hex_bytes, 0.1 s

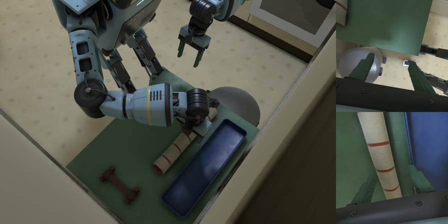R 83 898 416, 0 100 0, 76 0 -65, 66. L 79 851 720, -19 95 -23, -77 0 64, 70. Base. Camera 975, 0 87 49, 100 0 0

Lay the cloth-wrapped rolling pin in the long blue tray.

7FB7CE8398008008006608008008008008008005D5800800800
